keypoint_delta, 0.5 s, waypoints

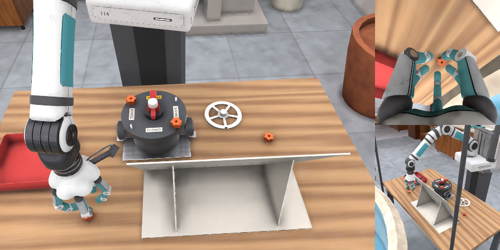R -241 668 331, 0 100 -1, -28 -1 -96, 39, tips 0 -28 147, 27 -9 147, 16 22 147, -16 23 147, -27 -9 147. Camera 724, 1 76 65, 100 -1 0

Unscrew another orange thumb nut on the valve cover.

R535433619541499465462501540t500500500i500500500m500500500r500501500l499500499
